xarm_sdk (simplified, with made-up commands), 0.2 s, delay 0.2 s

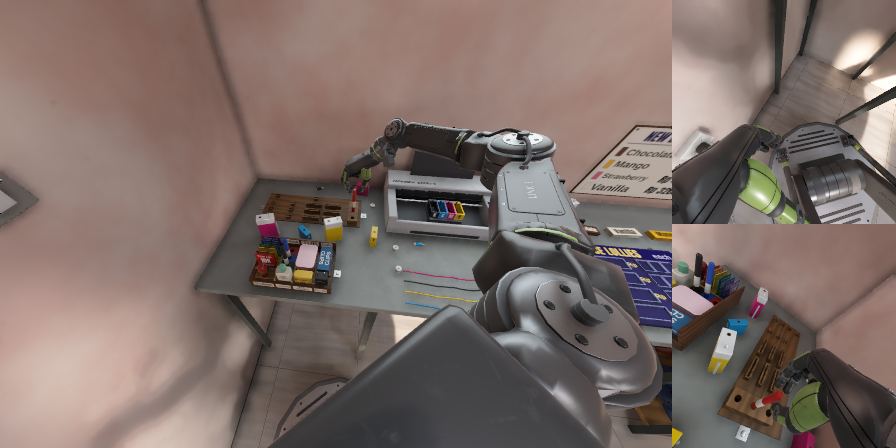R 554 -422 937, 0 1 -100, 70 71 1, 19, tips 15 29 124, 24 64 126, 6 64 126, -10 40 66, -22 39 60. L 109 186 632, -40 -54 -74, -85 -8 52, 96, tips 15 12 123, 21 -106 124, 4 -106 125, -13 -107 122, -28 -104 102. Base. Head -33 48. Camera 87 -45 1417, 57 -36 -74, -54 -84 0
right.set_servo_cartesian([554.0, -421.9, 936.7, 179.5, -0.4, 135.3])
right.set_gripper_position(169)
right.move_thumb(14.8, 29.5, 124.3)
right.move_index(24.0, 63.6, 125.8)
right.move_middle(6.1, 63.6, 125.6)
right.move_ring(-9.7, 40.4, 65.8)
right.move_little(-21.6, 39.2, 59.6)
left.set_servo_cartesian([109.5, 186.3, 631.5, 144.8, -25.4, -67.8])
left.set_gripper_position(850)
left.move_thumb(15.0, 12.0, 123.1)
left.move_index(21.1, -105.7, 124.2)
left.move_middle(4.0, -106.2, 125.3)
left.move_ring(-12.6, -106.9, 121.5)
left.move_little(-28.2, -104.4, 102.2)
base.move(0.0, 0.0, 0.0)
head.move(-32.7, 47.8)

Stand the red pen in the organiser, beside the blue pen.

right.set_servo_cartesian([553.5, -421.9, 924.5, 179.5, -0.3, 135.3])
right.set_gripper_position(40)
right.move_thumb(15.8, 38.6, 123.8)
right.move_index(23.0, 55.1, 124.8)
right.move_middle(6.6, 56.6, 124.6)
right.move_ring(-9.7, 40.4, 63.8)
right.move_little(-20.6, 39.2, 57.6)
left.set_servo_cartesian([109.3, 186.4, 631.5, 144.8, -25.4, -67.8])
